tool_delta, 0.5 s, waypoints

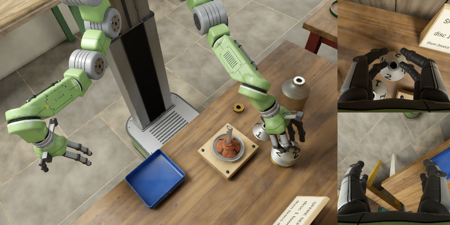R -454 785 387, 0 100 0, 100 0 9, 126, tips 18 -74 147, 18 74 147, -18 74 147, -18 -74 147. L 299 831 422, 53 77 -36, -57 0 -82, 25, tips 19 22 146, 18 -20 145, -18 -22 146, -18 22 146. Base. Camera 943, -11 81 57, 99 14 0

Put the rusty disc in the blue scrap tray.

R500500500i500500500m500500500r500500500 L518512441502500497512t500506501i500493502m500495500r500505501 B500500500
